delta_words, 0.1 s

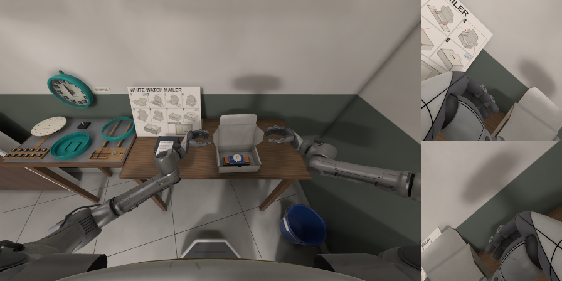R 293 516 484, -97 20 13, 13 0 99, 37, tips 14 24 134, 24 77 136, 6 77 135, -12 79 131. L -13 518 467, 95 20 23, 23 0 -97, 37, tips 14 -24 134, 25 -77 135, 6 -78 135, -11 -78 131. Base. Head 0 49. Camera 1479, 0 75 66, 100 0 0

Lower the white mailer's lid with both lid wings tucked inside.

R right 6 up 1 away 1 ccw 3 open 1t500500500i500500500m500500500r500500500 L left 7 up 2 away 2 cw 2 open 1t500500500i500500500m500500500r500500500 B500500500
